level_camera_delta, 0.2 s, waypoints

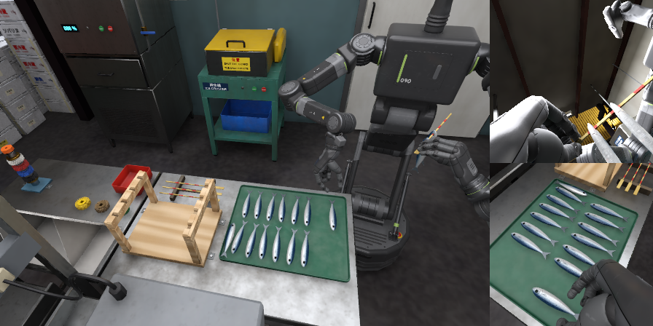R 257 745 659, 40 80 -44, -89 46 3, 17, tips 15 24 124, 15 69 125, 7 44 74, -10 40 66, -22 39 60. L 488 559 631, -68 18 71, 6 98 -19, 0, tips 15 -41 125, 21 -55 125, 4 -54 124, -12 -52 121, -27 -51 110. Base. Camera 876, -4 68 73, 100 7 0

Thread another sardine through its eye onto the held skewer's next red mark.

R507542488504509528501t500500500i500500500m500500500r500500500l500500500 L500500500500500500500t501476490i499516493m501506497r500504498l500500500 B500500500
